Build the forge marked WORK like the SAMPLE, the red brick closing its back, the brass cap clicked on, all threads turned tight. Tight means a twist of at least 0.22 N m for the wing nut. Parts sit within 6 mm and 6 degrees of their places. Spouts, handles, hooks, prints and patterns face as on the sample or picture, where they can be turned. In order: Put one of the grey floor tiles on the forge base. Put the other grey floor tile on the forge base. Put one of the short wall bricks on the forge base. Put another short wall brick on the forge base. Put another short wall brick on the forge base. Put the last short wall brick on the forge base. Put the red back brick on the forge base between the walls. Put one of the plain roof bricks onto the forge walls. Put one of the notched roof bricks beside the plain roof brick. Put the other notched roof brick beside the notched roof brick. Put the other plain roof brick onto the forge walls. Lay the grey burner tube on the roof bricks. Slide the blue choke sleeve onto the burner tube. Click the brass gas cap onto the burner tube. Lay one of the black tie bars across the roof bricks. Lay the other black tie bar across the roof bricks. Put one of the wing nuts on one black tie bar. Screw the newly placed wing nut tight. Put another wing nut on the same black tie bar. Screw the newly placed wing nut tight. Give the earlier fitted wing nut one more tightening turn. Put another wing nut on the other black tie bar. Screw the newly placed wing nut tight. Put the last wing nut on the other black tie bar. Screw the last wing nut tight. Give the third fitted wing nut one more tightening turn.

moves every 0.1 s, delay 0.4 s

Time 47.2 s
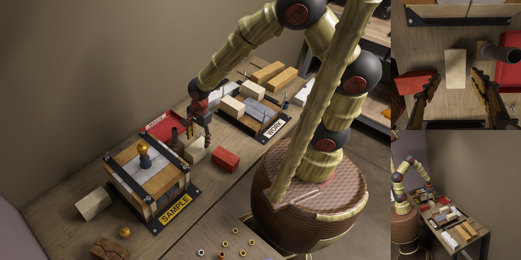C548 R505720438500600501427499569073e566567413

hold
R501500500
R501507500
R501515501
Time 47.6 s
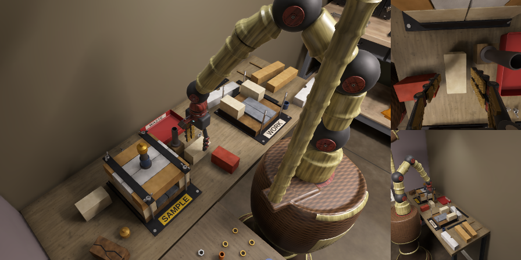C548 R505721437499600501428499570073e564568413

R501519500
R501519500
R502515499
R501510500
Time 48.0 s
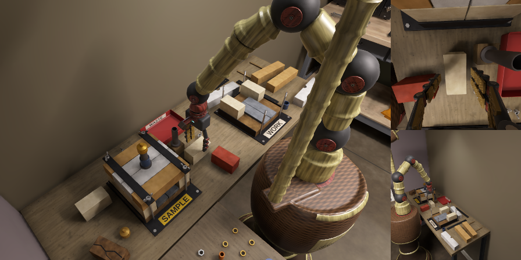C548 R504723437499600501428499570073e563569413

hold
R501500499
R502498499
R502498499500500500471
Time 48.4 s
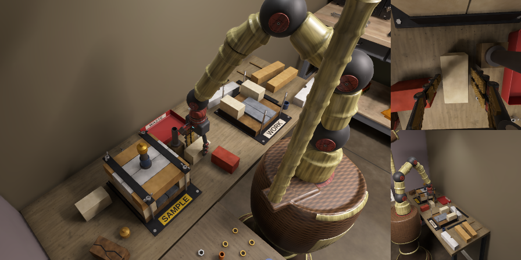C548 R504731437499600501428499570073e558573415

hold
hold
R501499500
hold
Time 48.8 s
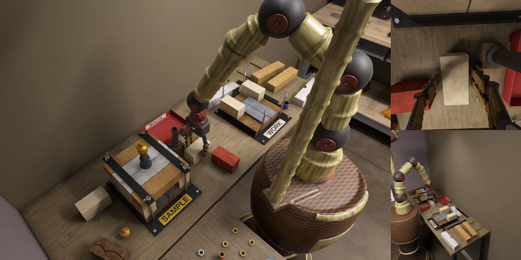C548 R504732437499600501428499570073e557574416

hold
hold
hold
hold
hold
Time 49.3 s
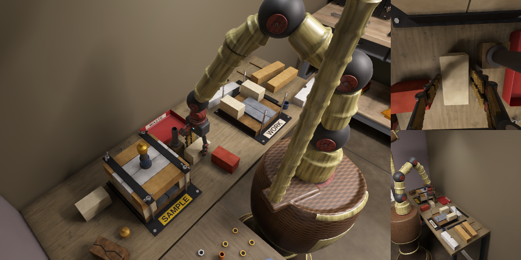C548 R504732438499600501428499570067e557574416

hold
hold
hold
hold
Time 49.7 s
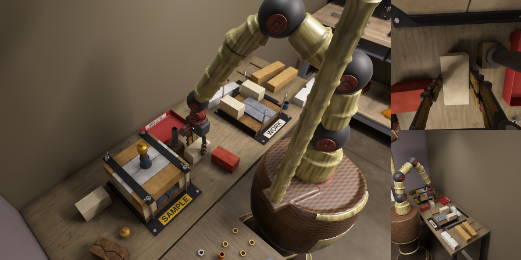C548 R504732437499600501428499570056e557574416

hold
R501484499
R502469500
R504452503500498501500
R511445507500495500500
